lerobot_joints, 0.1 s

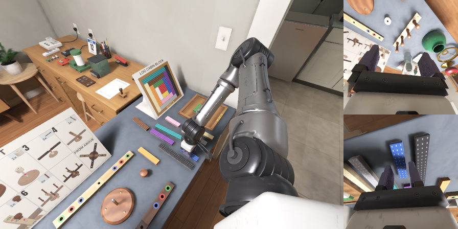R joints 35 104 -93 135 50 -43 77, 160 -463 44, 0 0 -100, 47 88 0, 37. L joints 97 23 -85 103 98 -96 80, 479 42 335, 0 0 -100, 0 100 0, 94. Torso joints 401. Base. Head -79 47. Camera 175 -78 710, 13 -67 -73, -98 -19 0
{"right_j1.pos": 34.5, "right_j2.pos": 104.0, "right_j3.pos": -93.1, "right_j4.pos": 135.1, "right_j5.pos": 49.7, "right_j6.pos": -43.2, "right_j7.pos": 77.0, "right_grip.pos": 40, "left_j1.pos": 97.2, "left_j2.pos": 23.5, "left_j3.pos": -84.7, "left_j4.pos": 102.7, "left_j5.pos": 98.3, "left_j6.pos": -96.4, "left_j7.pos": 80.0, "left_grip.pos": 100, "t1.pos": 400.8, "forward.pos": 0.0, "left.pos": 0.0, "turn_left.pos": 0.0, "pan.pos": -78.9, "tilt.pos": 47.1}

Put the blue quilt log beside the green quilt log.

{"right_j1.pos": 34.0, "right_j2.pos": 101.9, "right_j3.pos": -94.4, "right_j4.pos": 133.4, "right_j5.pos": 47.5, "right_j6.pos": -42.4, "right_j7.pos": 78.6, "right_grip.pos": 40, "left_j1.pos": 97.2, "left_j2.pos": 23.5, "left_j3.pos": -84.7, "left_j4.pos": 102.7, "left_j5.pos": 98.3, "left_j6.pos": -96.4, "left_j7.pos": 80.0, "left_grip.pos": 100, "t1.pos": 400.8, "forward.pos": -0.1, "left.pos": -0.2, "turn_left.pos": 0.0, "pan.pos": -78.8, "tilt.pos": 47.1}
